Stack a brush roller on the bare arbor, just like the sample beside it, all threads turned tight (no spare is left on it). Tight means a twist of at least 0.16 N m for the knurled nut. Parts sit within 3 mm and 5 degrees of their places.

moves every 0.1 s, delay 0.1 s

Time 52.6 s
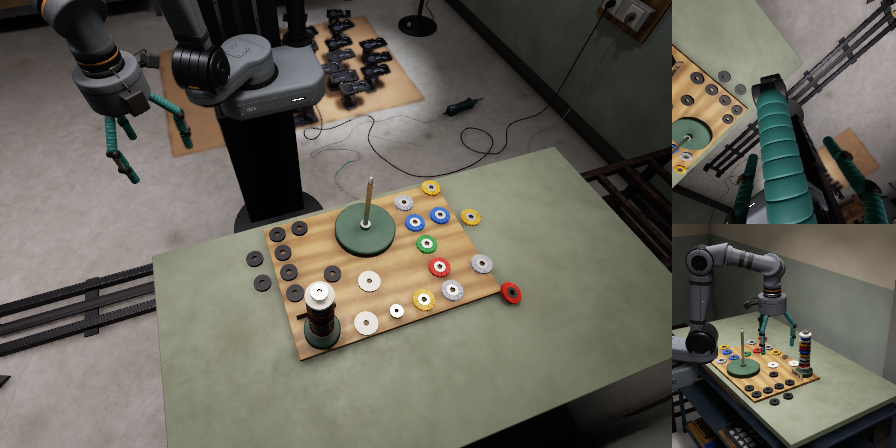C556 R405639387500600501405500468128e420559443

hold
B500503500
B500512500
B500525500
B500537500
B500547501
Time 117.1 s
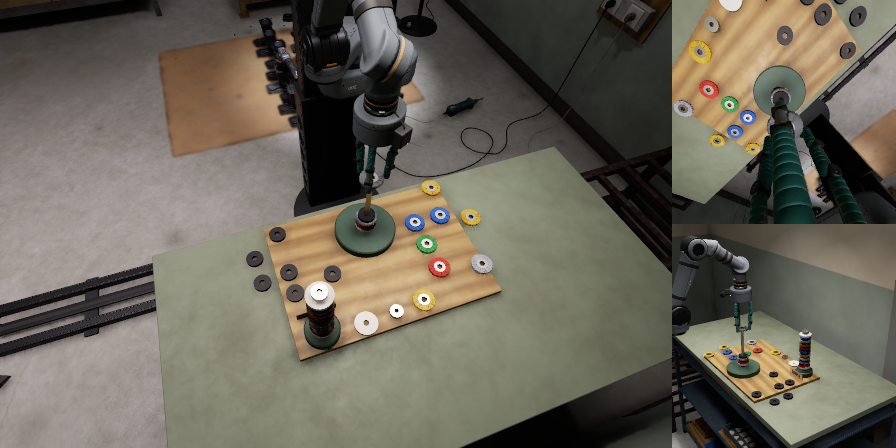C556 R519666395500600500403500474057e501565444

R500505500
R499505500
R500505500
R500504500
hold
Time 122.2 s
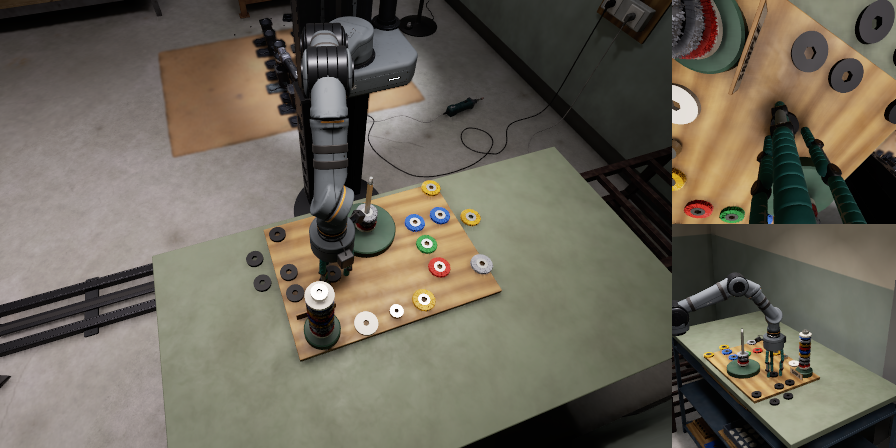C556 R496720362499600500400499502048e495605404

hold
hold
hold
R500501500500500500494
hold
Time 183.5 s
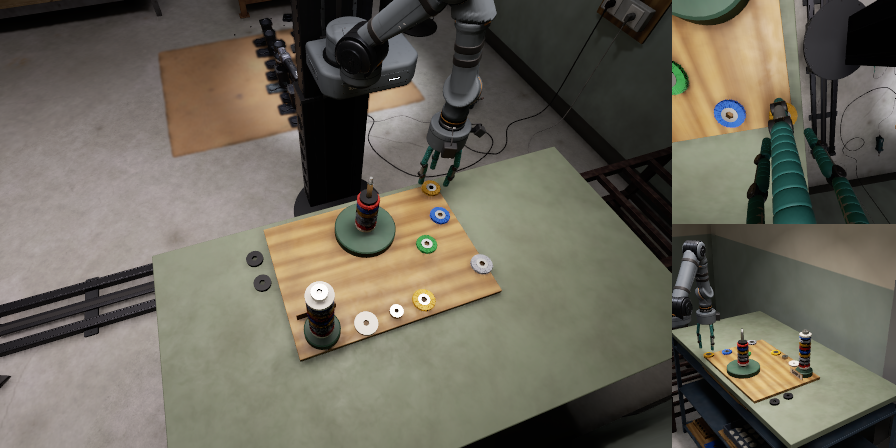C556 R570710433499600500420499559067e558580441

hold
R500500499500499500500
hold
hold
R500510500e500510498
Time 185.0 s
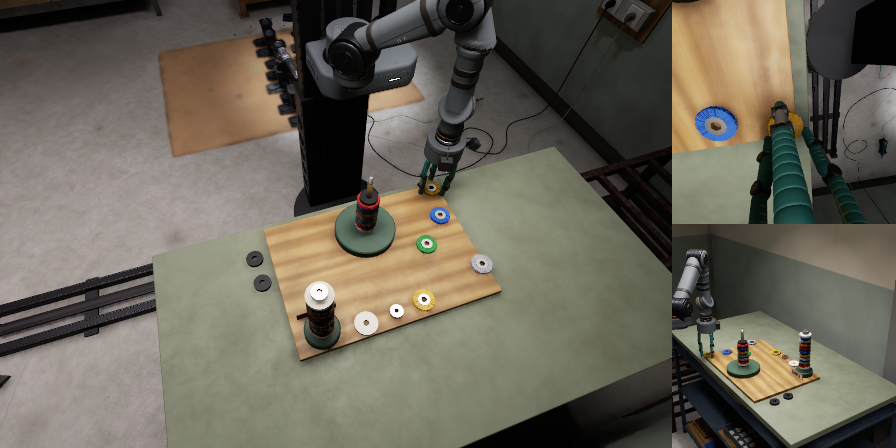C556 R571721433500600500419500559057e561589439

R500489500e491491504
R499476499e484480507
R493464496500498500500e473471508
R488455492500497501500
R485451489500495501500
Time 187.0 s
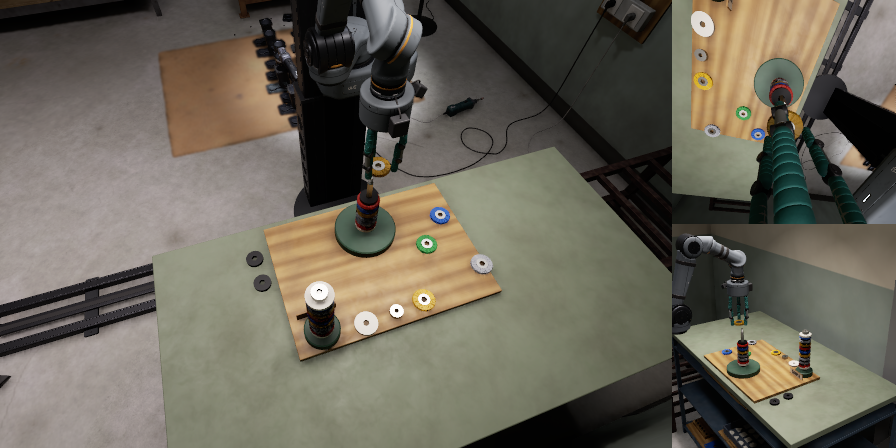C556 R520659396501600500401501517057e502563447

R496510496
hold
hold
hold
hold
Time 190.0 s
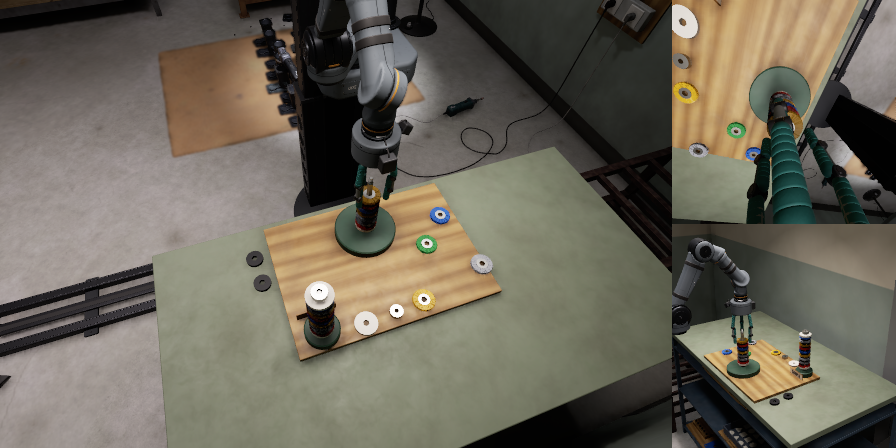C556 R519680395500600500401500516067e505567437

hold
R500486500
R500471500500501500488
R496459498500502500500
R488457494500503500500
R474470485501504500500
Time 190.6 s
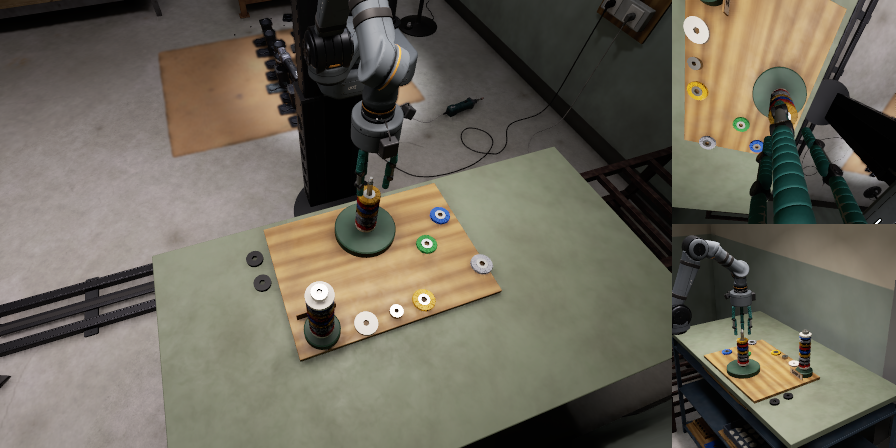C556 R517664394500600499402500519055e501564445

R460487477501505500500e480506489
R453503473501506500500
R452512474500506500500
R455518475499507500500
R457523475499507501500
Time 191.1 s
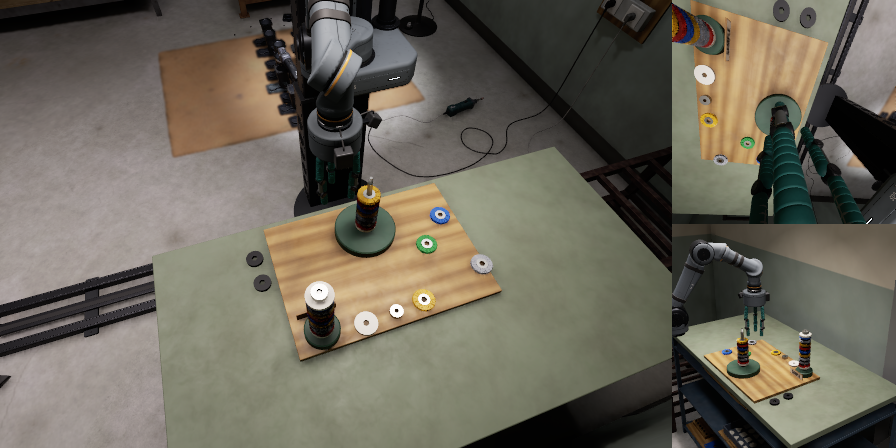C556 R493665381501600500404500529055e491569435

R458528476500507501500
R460531477499507500500
R462535479499507500500
R464537480499506501500
R466539480499506501500
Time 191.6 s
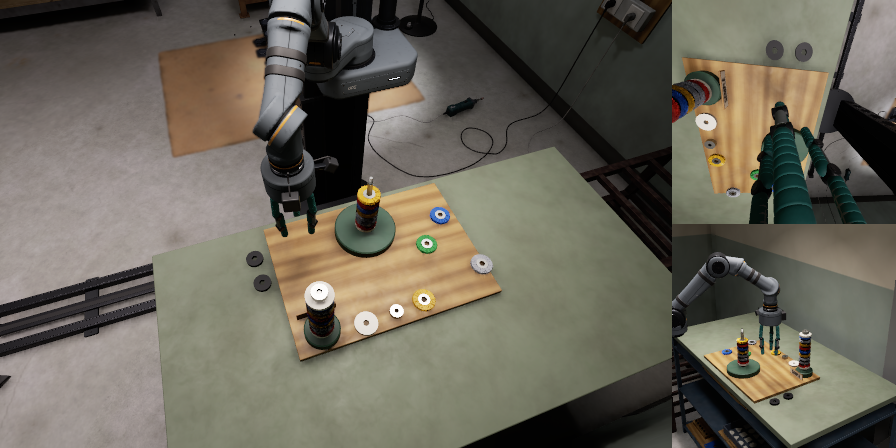C556 R472683369501600501409500541055e480582420

R468541481498506501500
R469542482498506501500
R471542483499505500500
R474541484499504500500
R477539486498503501500
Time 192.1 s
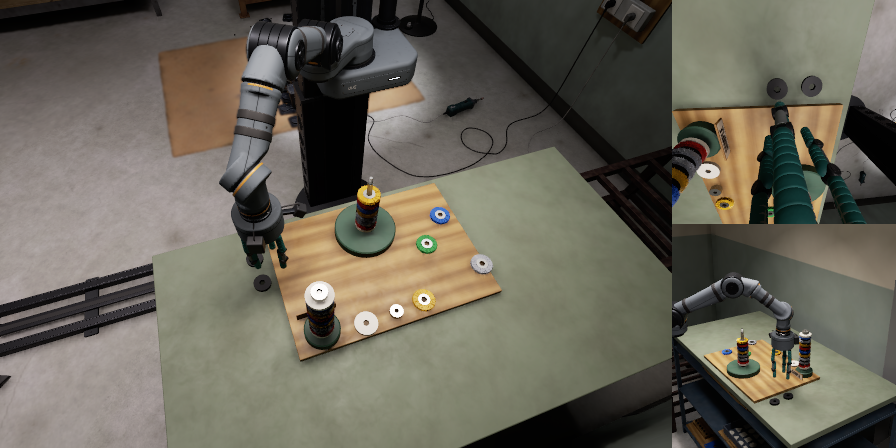C556 R456706360501600502413500550055e470602408

R482531489498502501500
R488521492
R494510496
R498503498
hold
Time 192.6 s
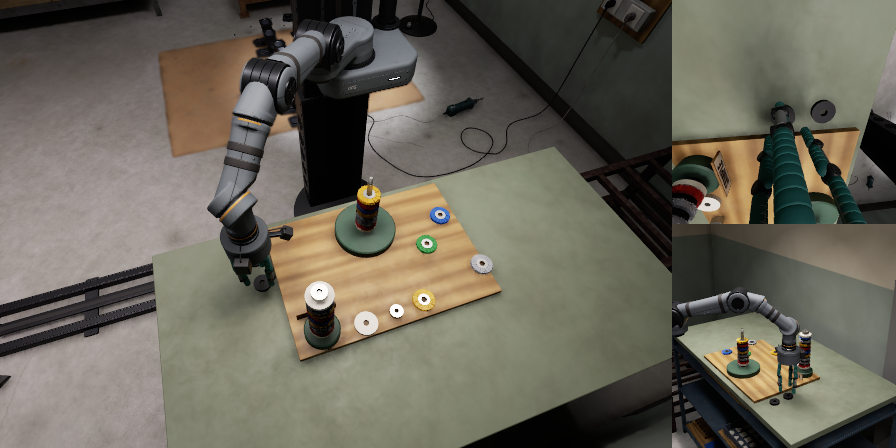C556 R450715357500600500414500551055e467612405

hold
R501511500
R501521500
R500521499
R500515500500500500484
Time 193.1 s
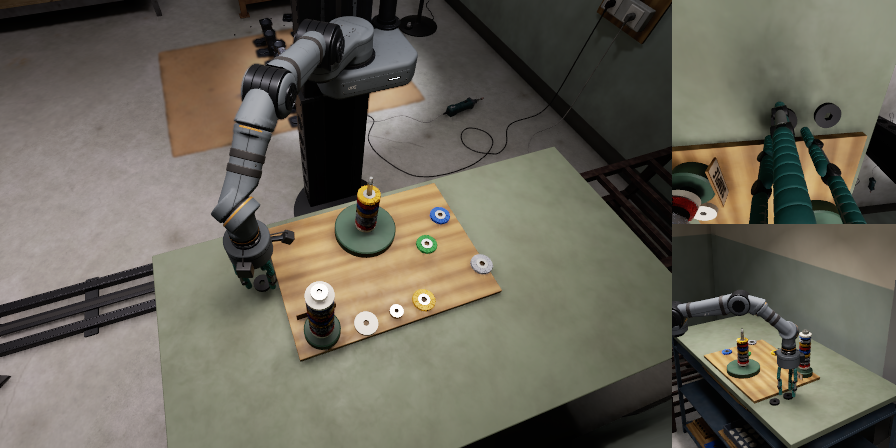C556 R451723357500600500414500551055e467617404

R500508500
hold
R500501500
hold
hold
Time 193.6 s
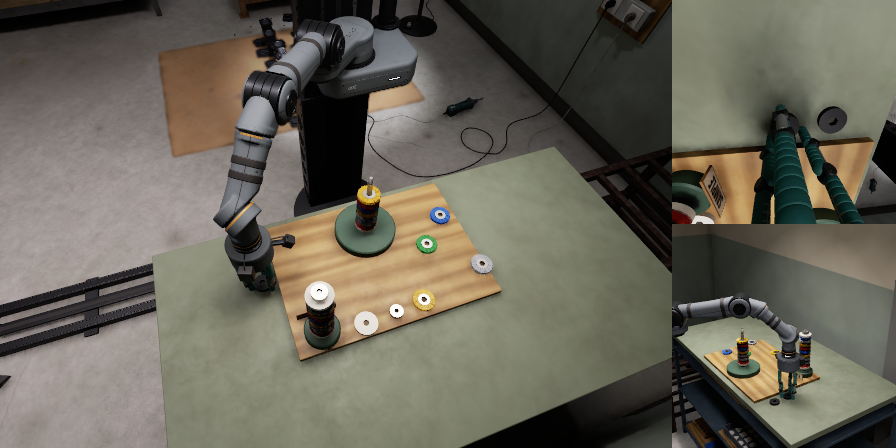C556 R451724357500600500414500551044e467618404

hold
hold
R500490501
R503480502
R515474508
R529474516500499500500
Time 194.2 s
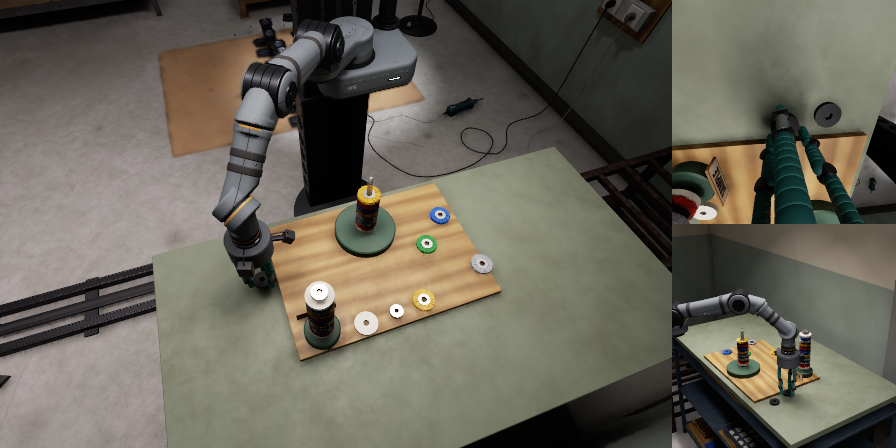C556 R455716359500600499414500551044e468610406

R536471520500497500500e518459514
R536469521501496500500e519463516
R535467521502496499500e520465517
R535466520502496499500e520467519
R535465519501496500500
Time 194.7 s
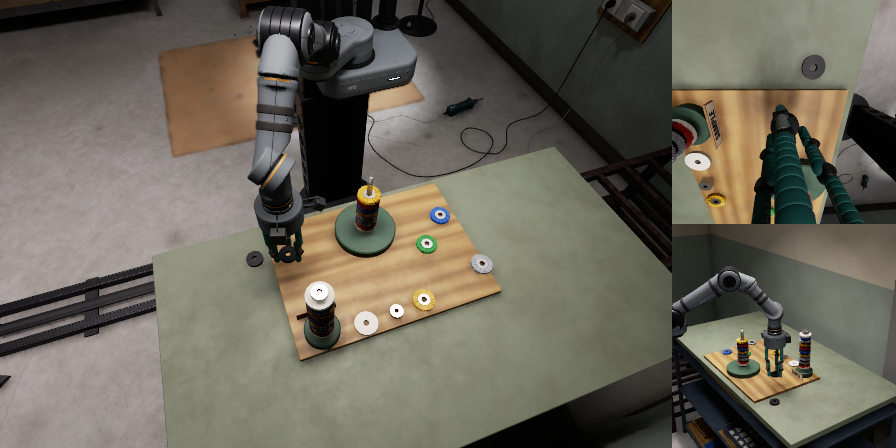C556 R474698370499600499411500545044e479589415

R533465519501495500500
R533464519502495499500
R533464518502495499500
R533464518501495500500
R533464518501495500500
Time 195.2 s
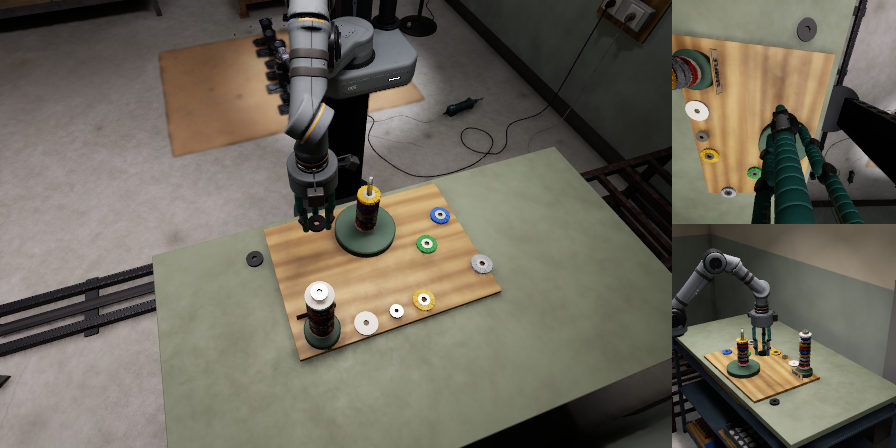C556 R492678380500600499407500536044e489573429

R533464519501495500500
R533464518501495500500
R535465519502496499500
R536468519502496499500
R536477519501496500500
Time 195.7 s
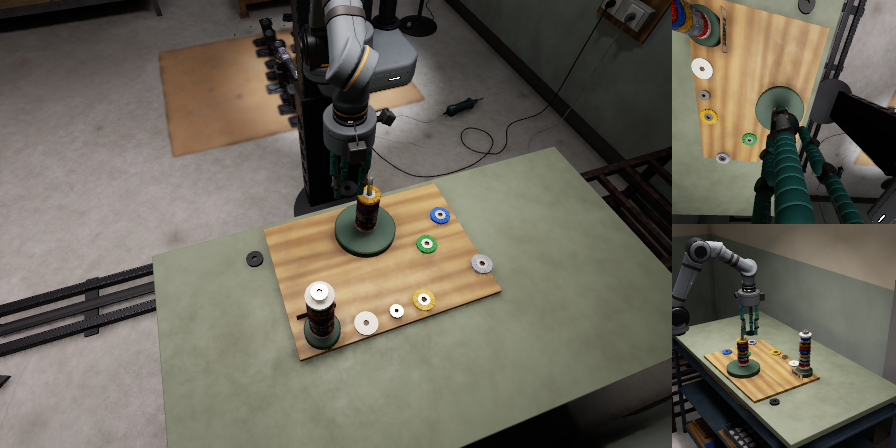C556 R510660390500600499404500529044e497565443

R533487518
R523501512501499500500
R511511505
R503511501
hold
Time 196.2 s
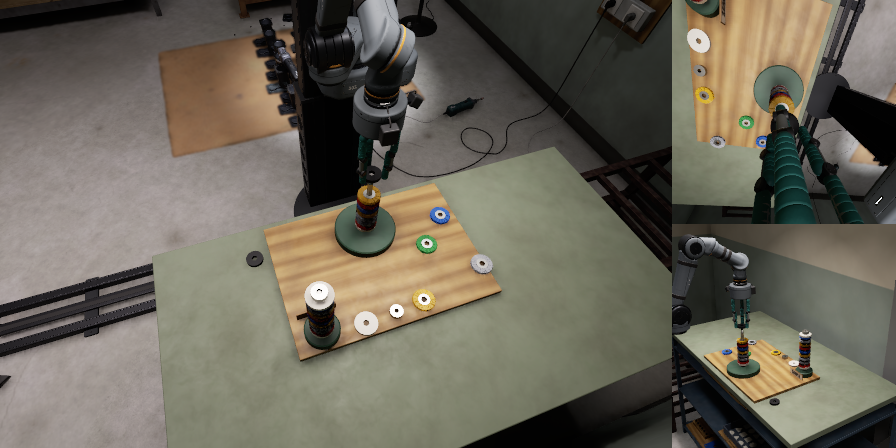C556 R519662395500600500404500527044e502563446

hold
hold
R500500500500501500500
R500501500500502500500
R500503500500503500500
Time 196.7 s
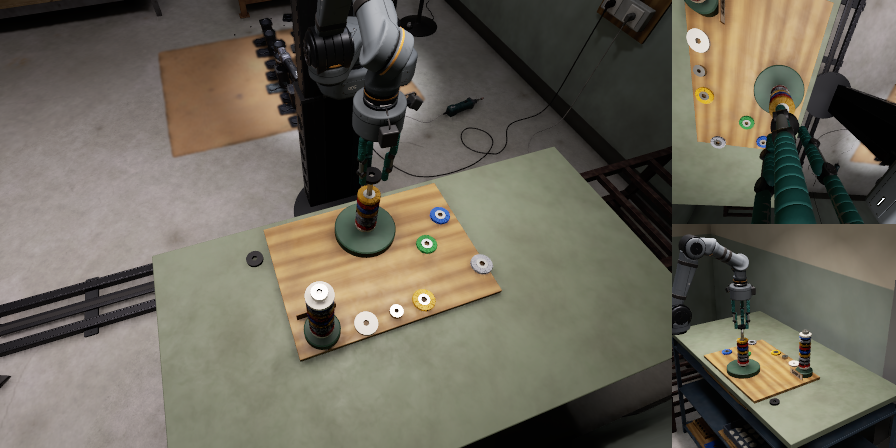C556 R519662395500600500404500529044e502563446

R500505500
R500505500
R500505500
R500506500
R500506500
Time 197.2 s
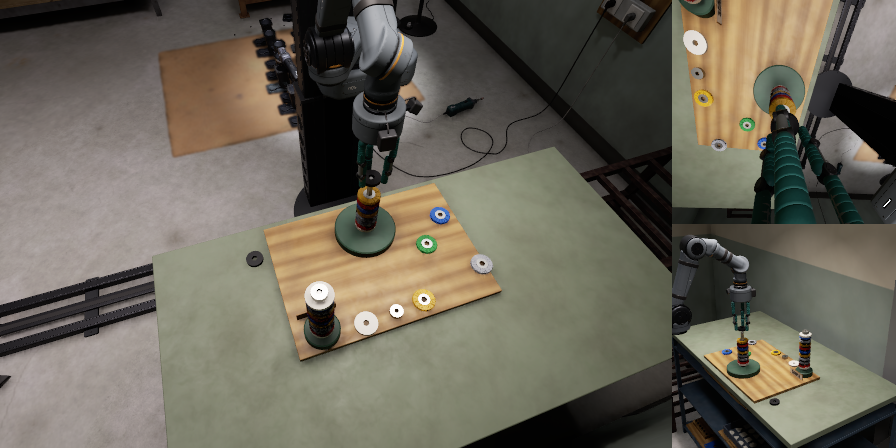C556 R519665395500600500405500530044e502564445

R500506500
R500505500
R500505500
R500505500
R500505500
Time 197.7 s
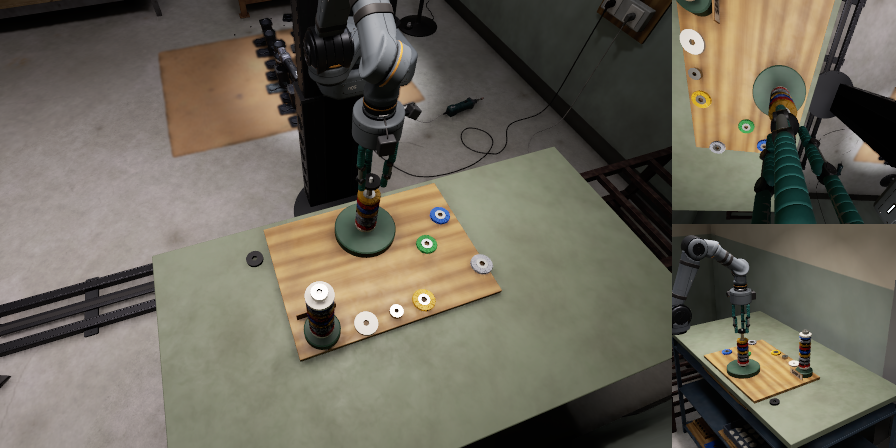C556 R519668395500600500405500530044e503564444

hold
hold
hold
R500507500
R500514500
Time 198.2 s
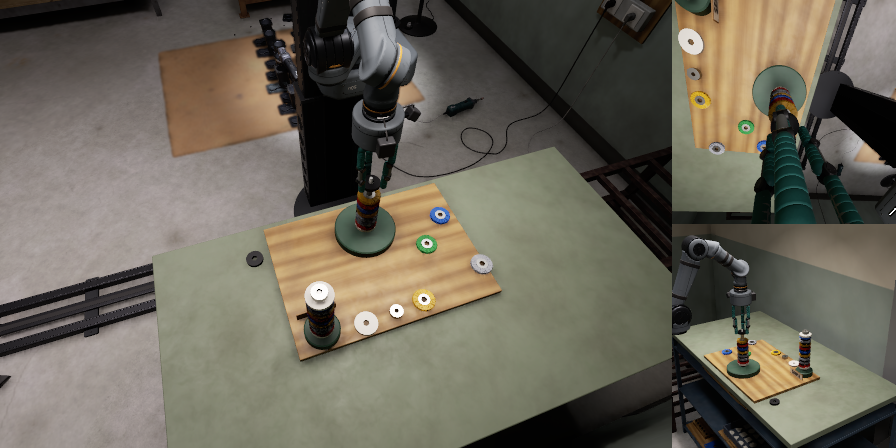C556 R519671395500600500405500530044e503565443

R500517500
R500516500
R500512500
R500507500499500500511
R500504500
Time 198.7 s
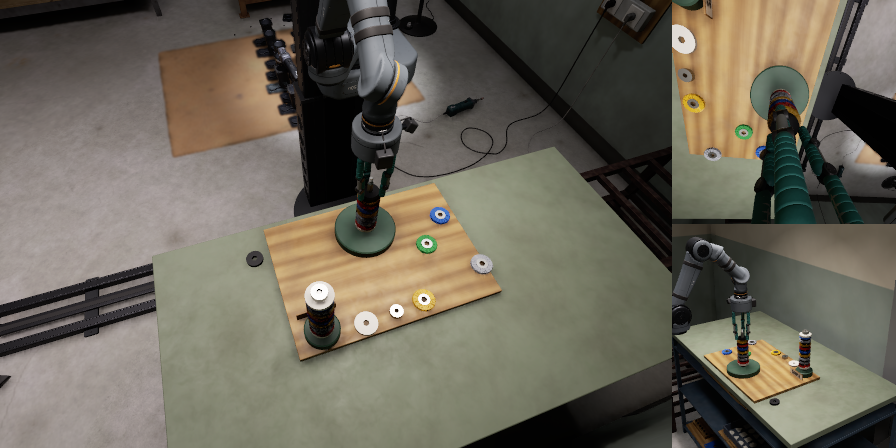C556 R519677395500600500405500530046e504566439

hold
hold
hold
hold
R500487500
R504476499500499500500
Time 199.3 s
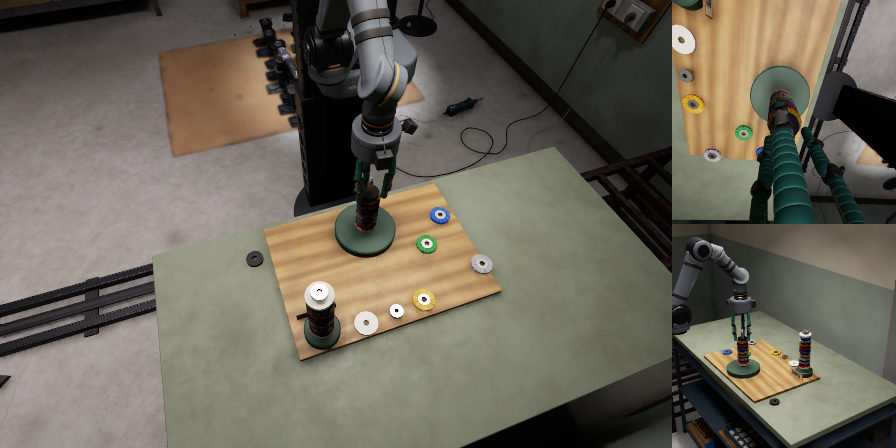C556 R519674395500600499405500530056e504566440

R519479494500498500500
R535492489501497500511
R544509485501496501500
R545521484500495501500
R543526485499495500500
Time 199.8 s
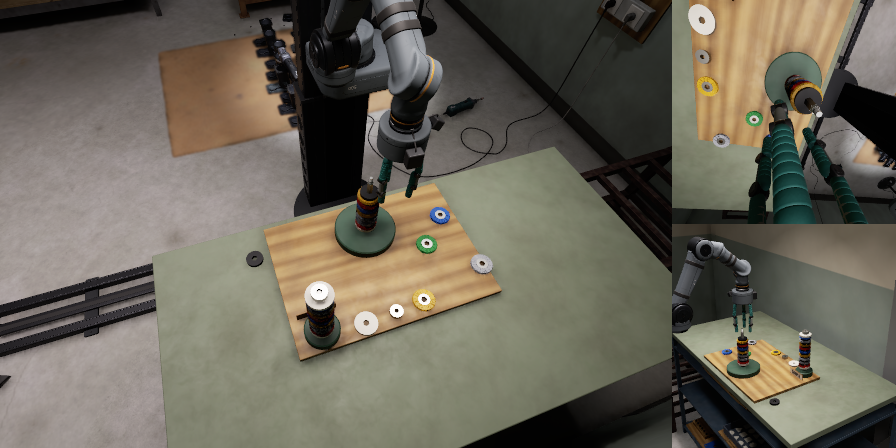C556 R536674389499600500403499524067e515569434

R542528486499495499500e529522476
R542529486499495499500
R541530485499494499500
R542529485499494499500
R543528486499494499500
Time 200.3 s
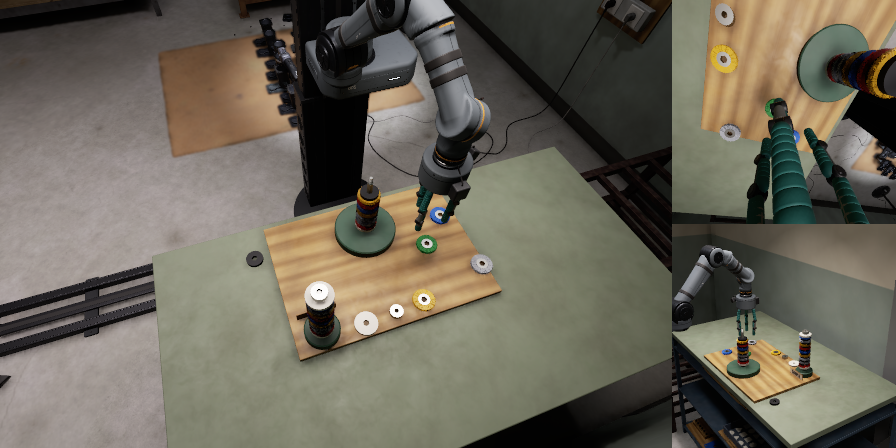C556 R559690381499600501401499514067e533583422

R543528486499494499500
R542528485499495499500
R543527484499495499500
R543526485499495499500
R542523486499496499500
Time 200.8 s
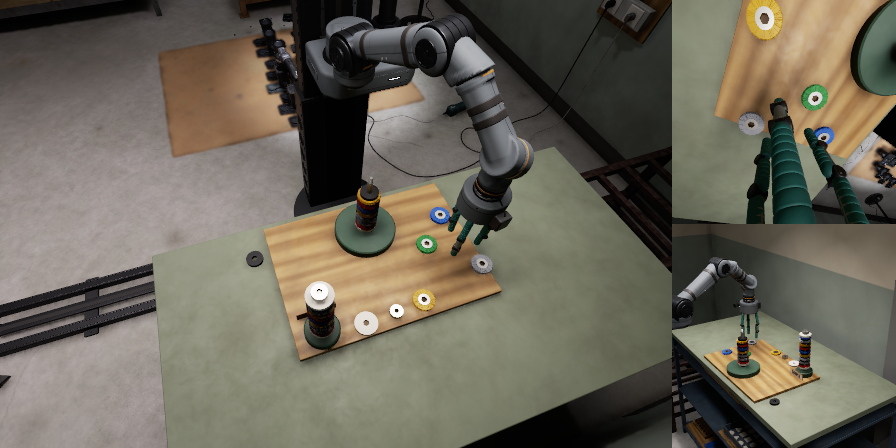C556 R584706373499600501400499504067e552601414

R538520487498497499500
R530514489
R521509492
R511504495
hold
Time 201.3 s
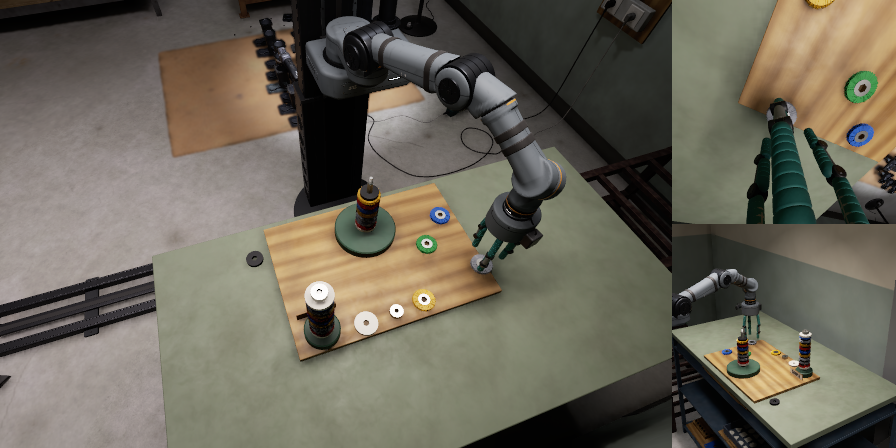C556 R596712369500600500400500502067e563616412

hold
hold
R499511499
R499522499
R499522499
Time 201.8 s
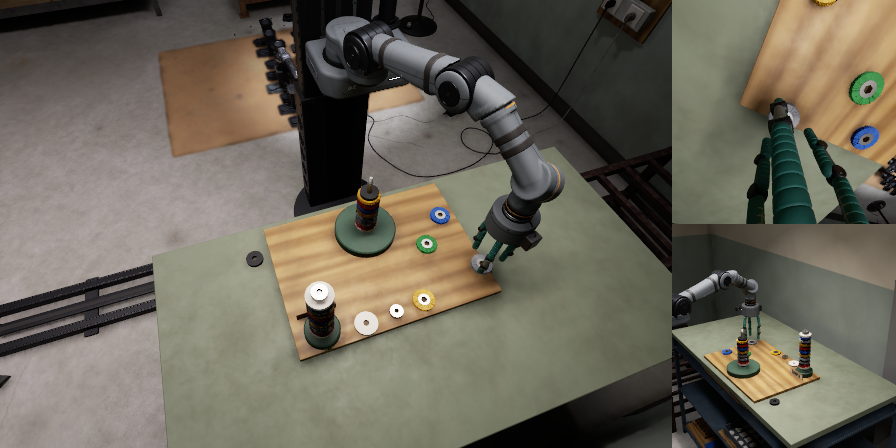C556 R595717368500600500400500502067e563618412

R500515500500500500484
R500508500
R500504500
hold
hold
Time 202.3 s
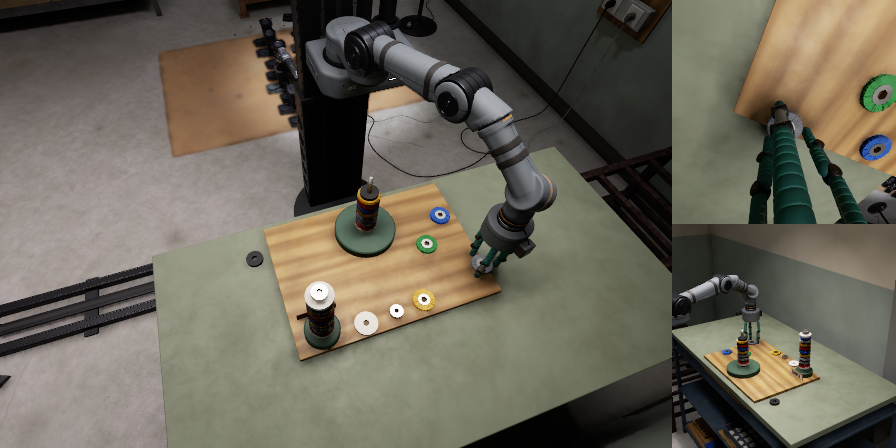C556 R595721368500600500400500502057e563622411

hold
hold
R500490500
R497478501
R486468505500498500500
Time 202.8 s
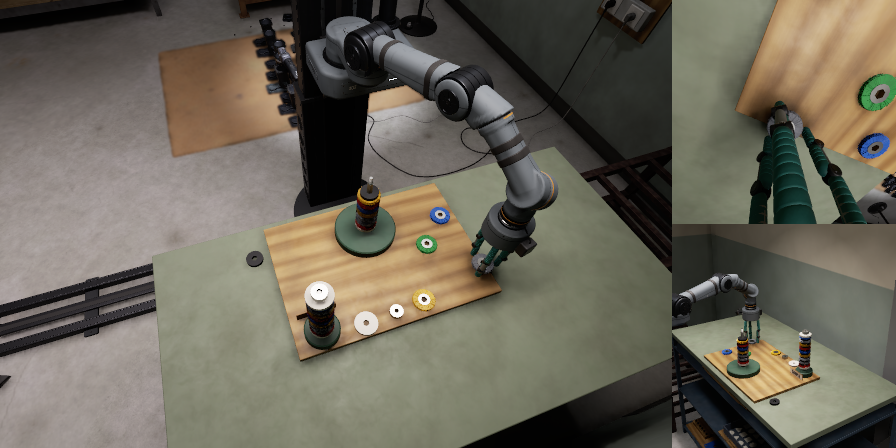C556 R594714369500600499400500501056e562617412

R474463509501497500500
R466463512501496500500
R462465513501494501500
R461466514501493501500
R461466514502493501500
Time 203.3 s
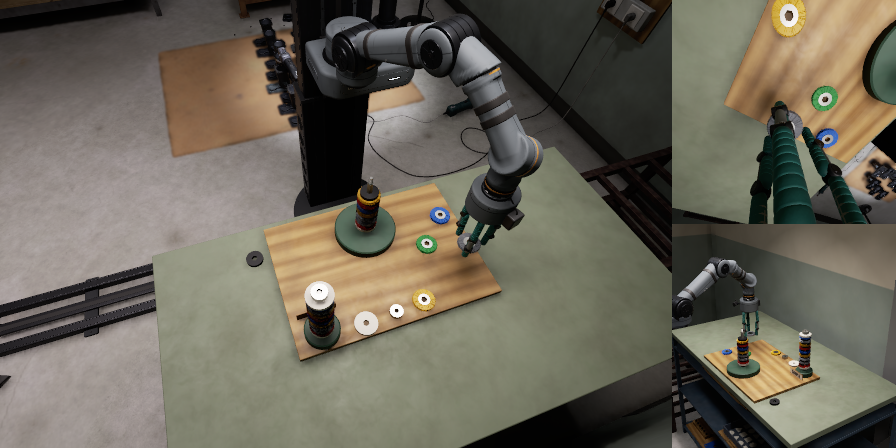C556 R576695375501600498400501491056e547593417

R460467514502493501500
R460467514501492501500
R460467514501491501500
R460467514501491501500
R460468514501492501500e465480519
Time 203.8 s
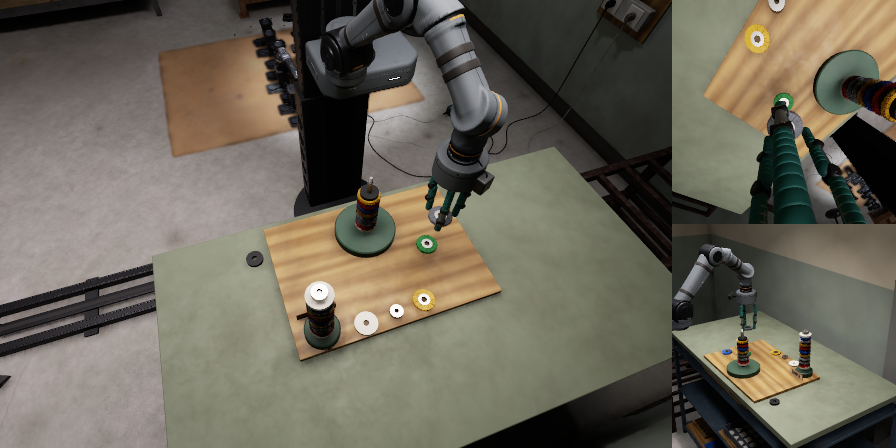C556 R556678382501600499403501477056e529576427

R460468514501492501500
R460468514501492501500
R460468514502492501500
R459470514502493501500
R458474514501494501500
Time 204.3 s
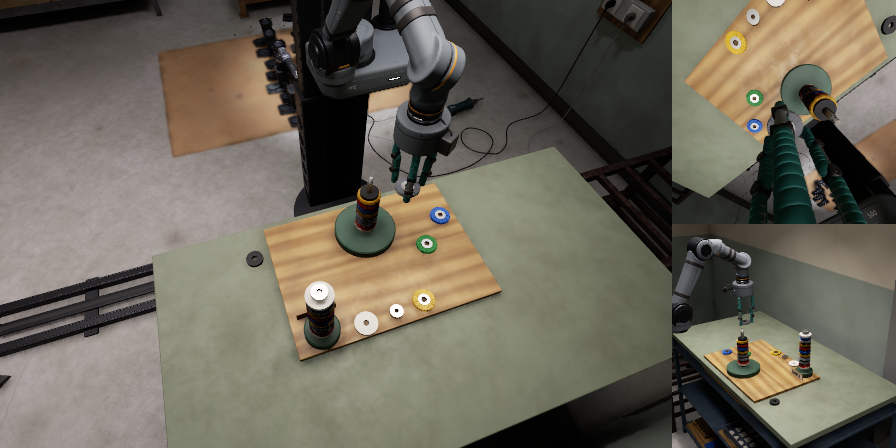C556 R532660390501600499407500463056e510566440

R458485513500495501500
R462497513501496501500
R476508508
R490515503501499500500
R498511500
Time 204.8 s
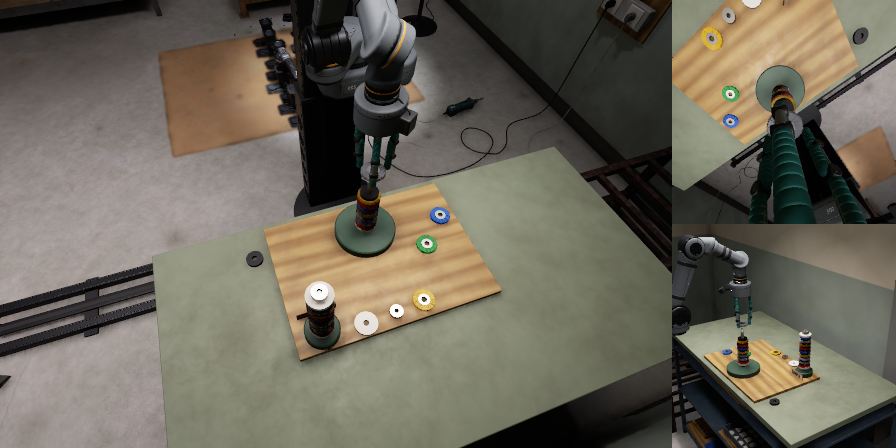C556 R519661395500600500409500458056e501564446

R500504500
hold
hold
hold
R500501499
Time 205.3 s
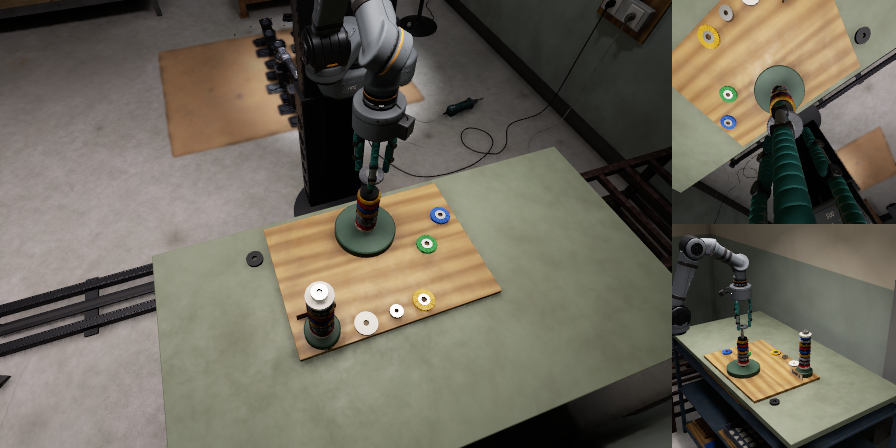C556 R519662395500600500409500458056e501564446

R500502500
R500503500
R500505500
R500506500
R500505500
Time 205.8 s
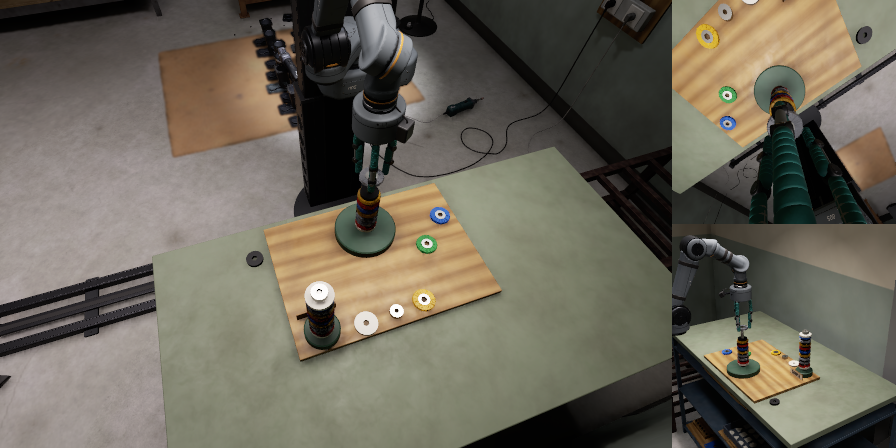C556 R519664395500600500409500458056e501564445

R500505500
R500506500
R500506500
R500505500
R500505500
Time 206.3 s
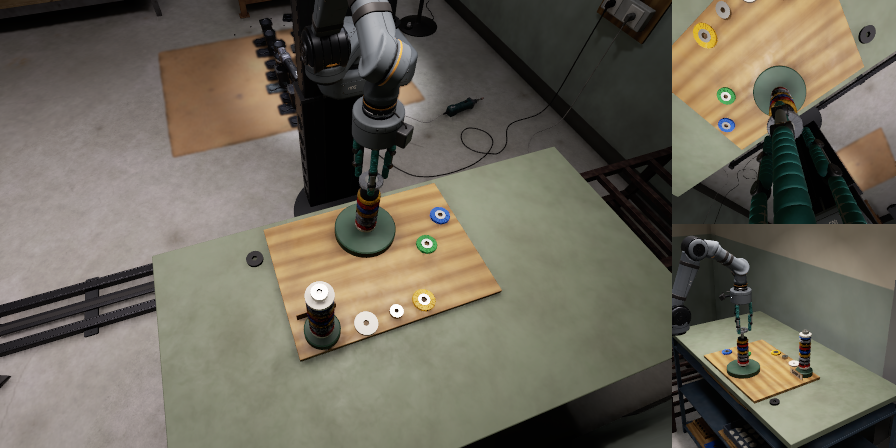C556 R519667395500600500409500458056e501565444

R500505500
R500504500
hold
R500500500500500501500
hold
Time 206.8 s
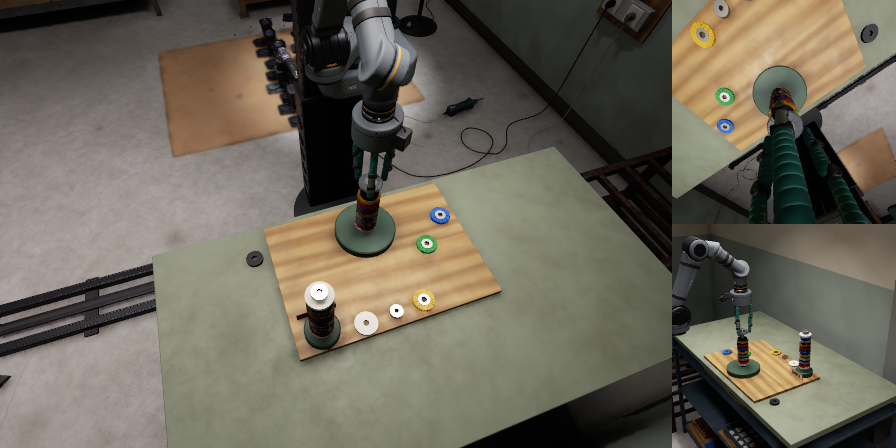C556 R519669395500600500409500458056e502565443

hold
R500508500
R500516500
R500516499
R500511499500500500511
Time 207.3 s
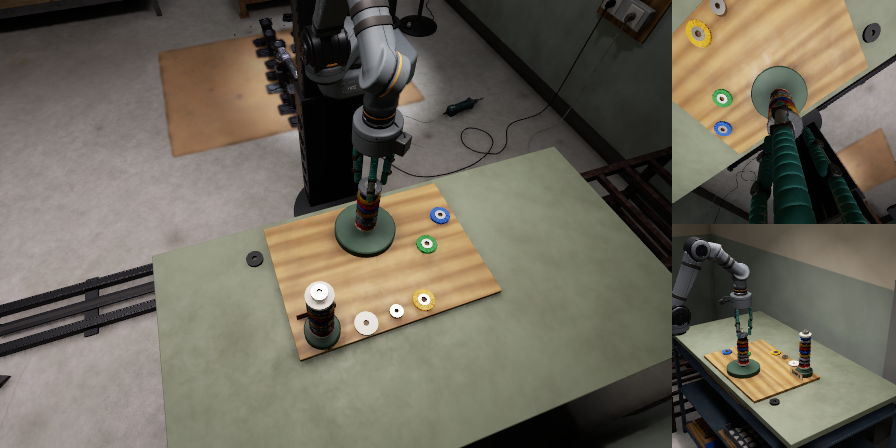C556 R519674395499600501409500458056e503566440

R500505500
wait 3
R500500500
hold
hold
R500486500500501500500
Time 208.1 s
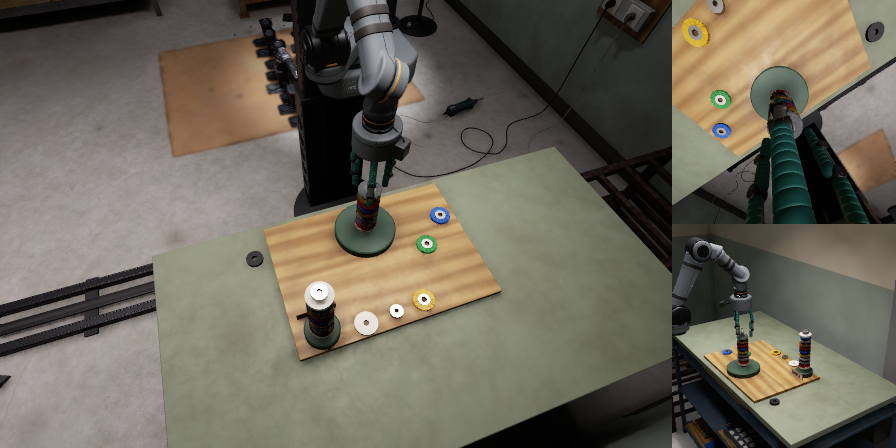C556 R519675395500600500409500458068e503567440

R499471500500502500488
R495459499500504500500
R487457497500506500500
R471474492500508500500
R455496487501510500500
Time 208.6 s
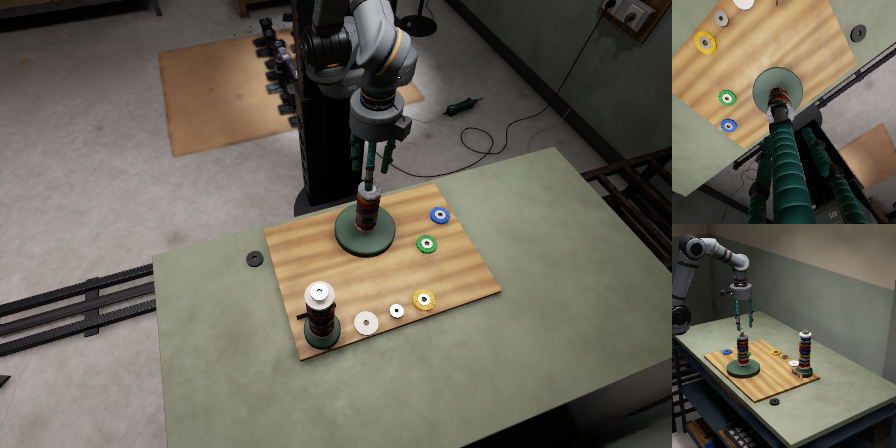C556 R515658394500600499407500464055e498563447

R448512485501511500500
R448519485500511500500
R450523487500512501500
R451524487499512501500
R453527487499513501500
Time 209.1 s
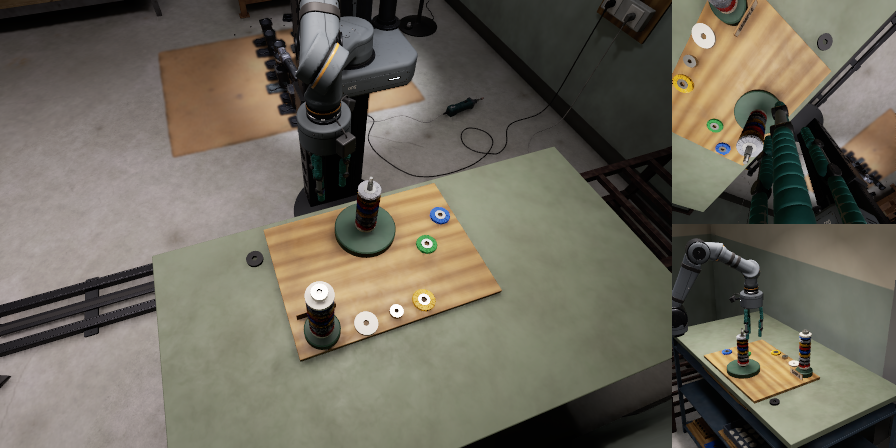C556 R488666387500600501401500485056e487568439

R454529487499513500500
R456532488499512500500
R458534488499512501500
R461537488499512501500
R463540489499511501500
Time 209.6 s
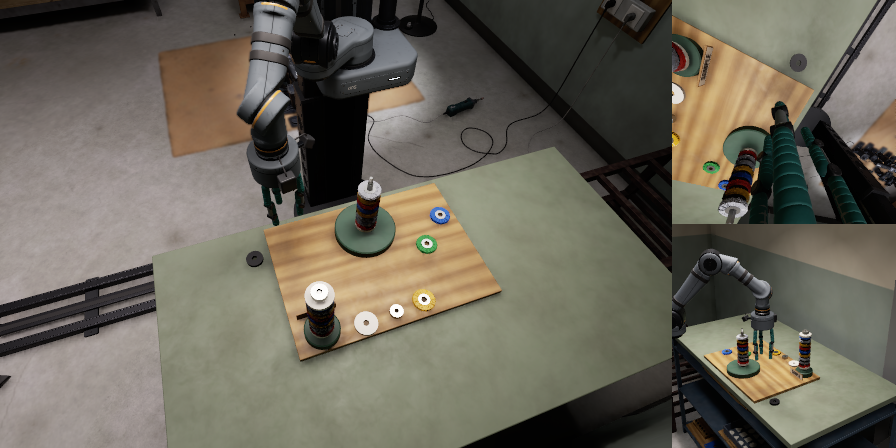C556 R464683380500600501400500508056e473578426

R466542490499510501500
R469544491499509501500
R473544492499508501500
R478542493499507501500
R484533495
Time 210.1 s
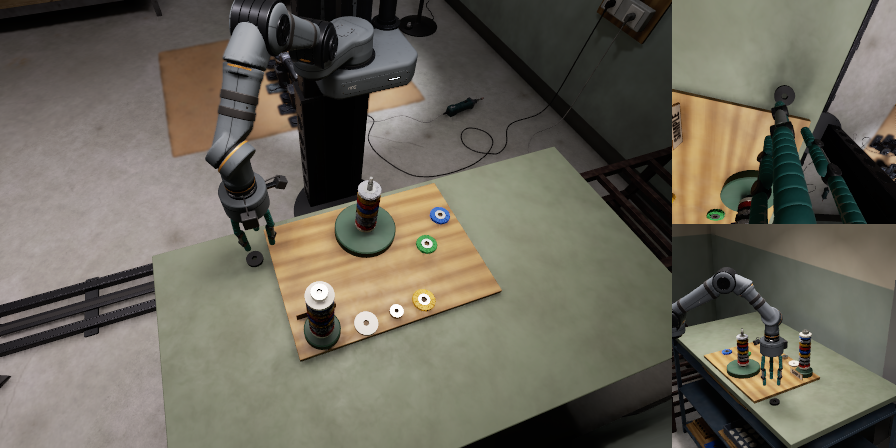C556 R447707376500600501403500525056e462596416

R490523497498501500500
R495512498
hold
hold
hold
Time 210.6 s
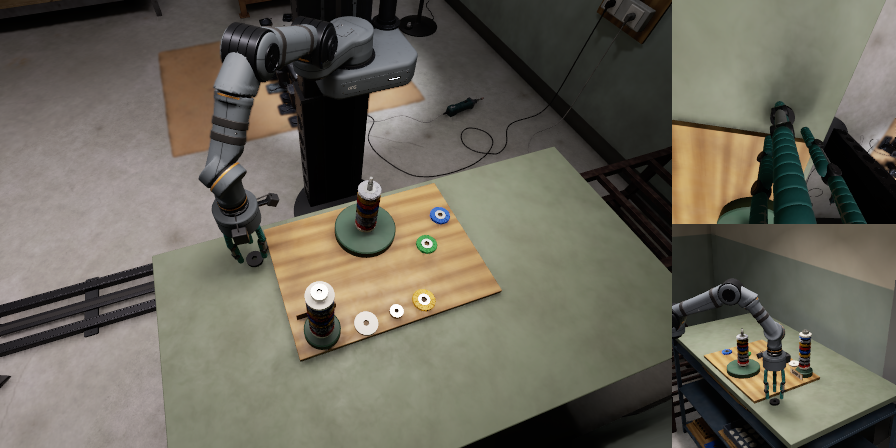C556 R443715375500600500404500527056e459600414

R501510500
R502520500
R502521500e497516496
R500515499500500501484
R499508500
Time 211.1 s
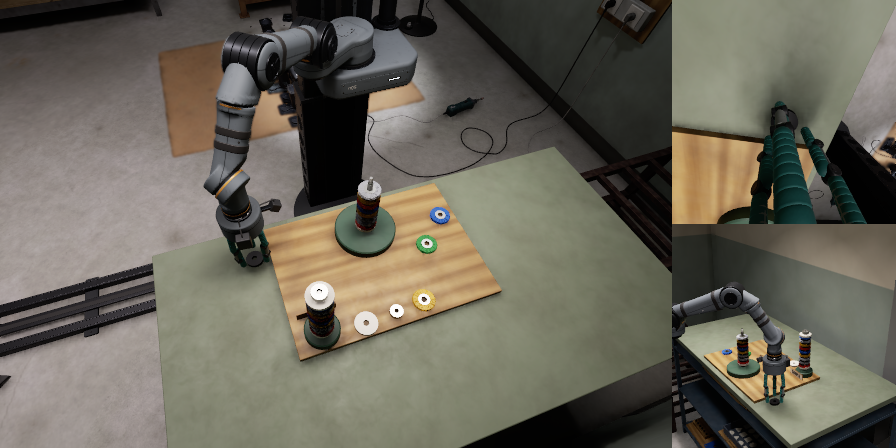C556 R444723375500600500404500527055e459606412

R501503500
R501501499
hold
hold
R500490500500501500493
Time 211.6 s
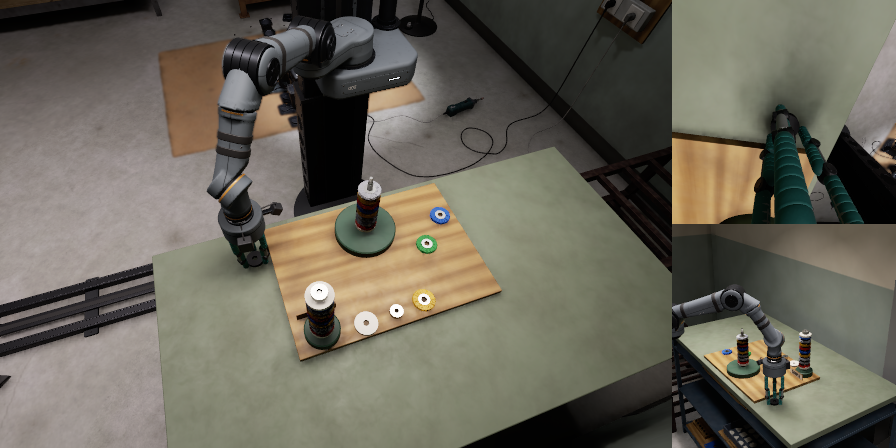C556 R444724375500600500404500527045e459607412

R502477501500500500504
R508464503500499500500
R516457505500498500500
R524455506501497500500
R530457508501496499500
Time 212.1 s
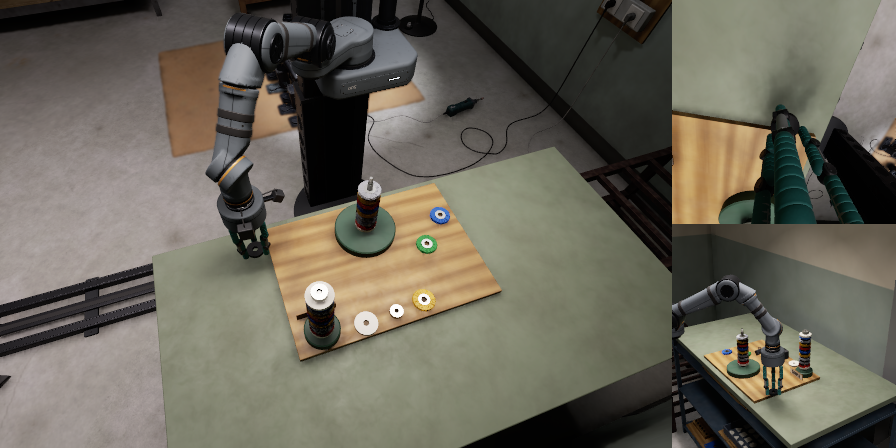C556 R448707376499600499403499526045e465591418

R534460510501495499500
R537462511501495500500
R539464511502494500500
R540466511502494499500
R541467511501494499500
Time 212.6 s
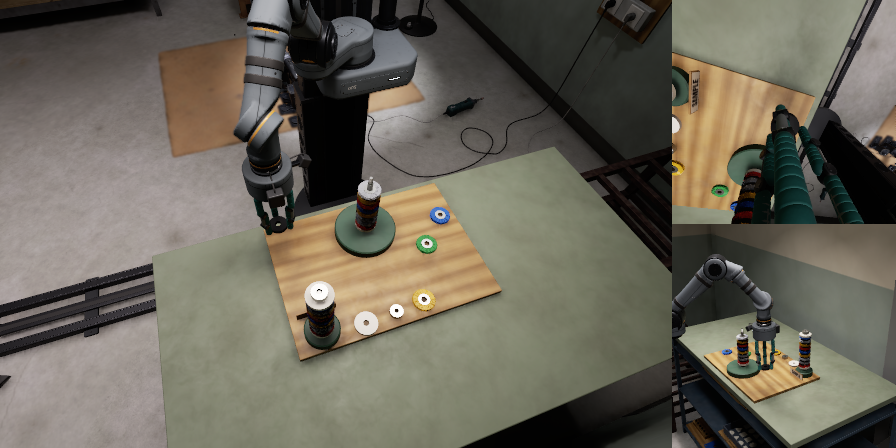C556 R470684382499600499401500515045e478575429

R541468512501494500500
R543469512501494500500
R543469512501494499500
R543469512501494499500
R543471512502494500500
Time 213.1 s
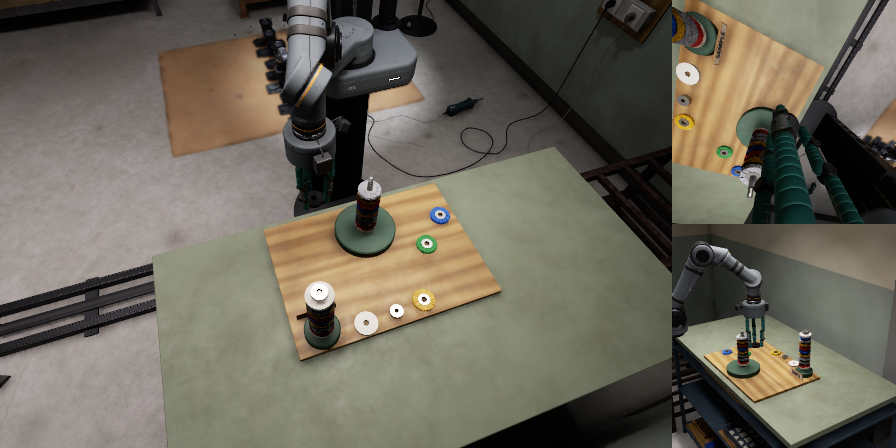C556 R490668387500600499400500505045e491566441

R545473512502495500500e517493514
R546476512501496500500
R544486512501496499500
R540497511501497499500
R527509507500498500500
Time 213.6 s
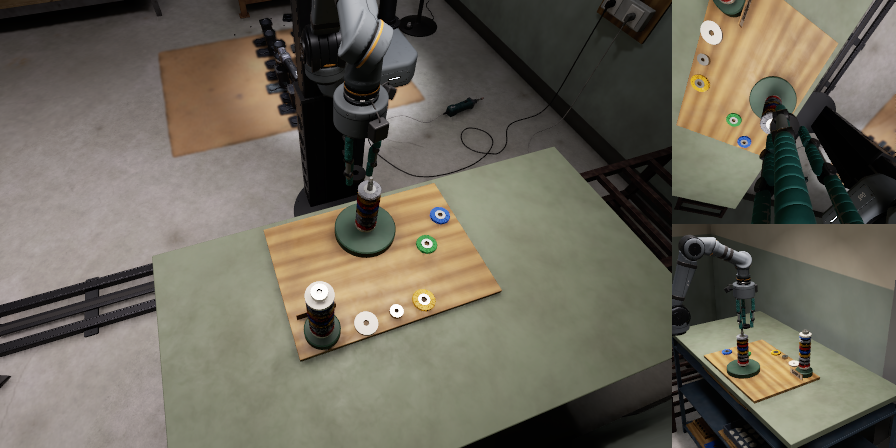C556 R514657394500600500400500497045e500563447

R512515503
R503511501
R500504500500500499500
hold
hold
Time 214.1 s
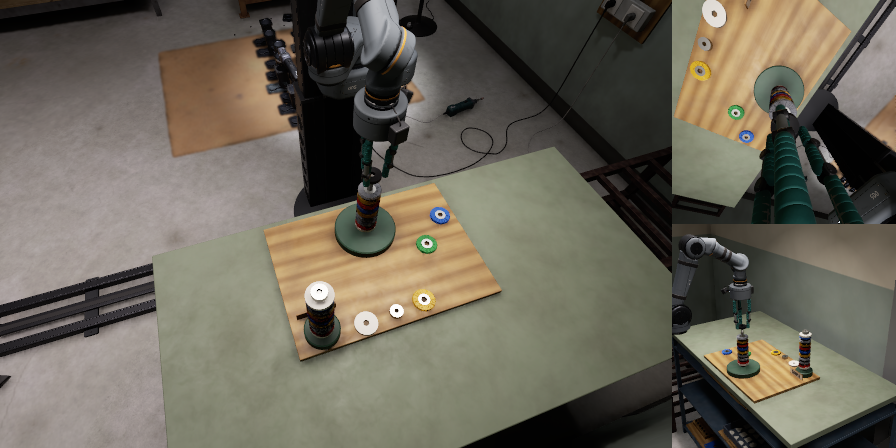C556 R519662395500600500400500496045e502563446

hold
R500501500500498500500
R500502500500496500500
R500504500
R500505500
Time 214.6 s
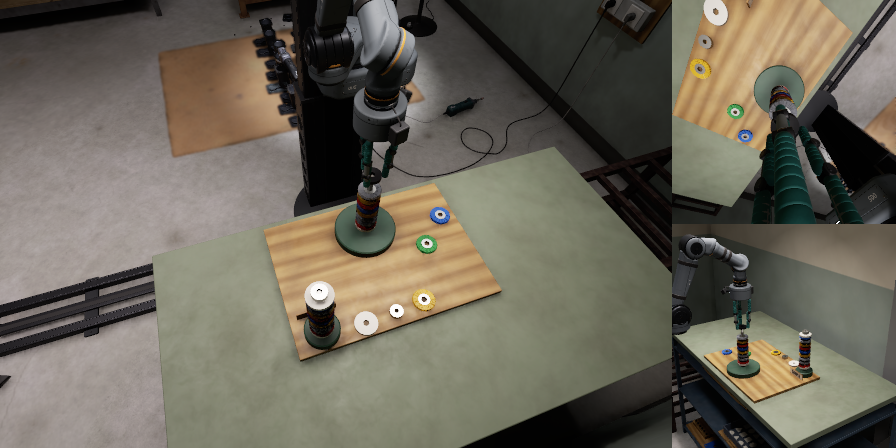C556 R519662395500600500400500492045e502563446

R500505500
R499505499
R499506500
R500506500
R500506500
